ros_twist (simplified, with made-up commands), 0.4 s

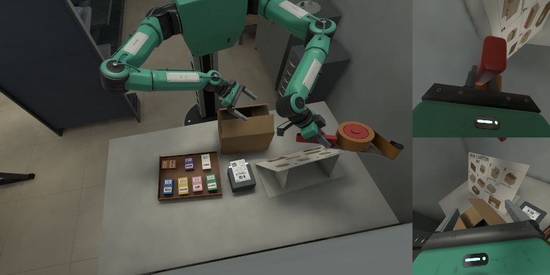R 554 3 337, 58 64 -51, 70 -70 -9, 110. L 836 168 388, 56 56 -60, -80 55 -23, 22. Base. Camera 1055 -326 1066, -50 11 -86, 33 94 -7

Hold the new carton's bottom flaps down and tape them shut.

right_twist: {linear: {x: -0.052, y: 0.014, z: -0.048}, angular: {x: -0.14, y: -0.08, z: 0.24}}
right_gripper: {position: 0.110}
left_twist: {linear: {x: 0.000, y: 0.000, z: 0.000}, angular: {x: 0.00, y: 0.00, z: 0.00}}
left_gripper: {position: 0.000}
cmd_vel: {linear: {x: 0.000, y: 0.000}, angular: {z: 0.000}}
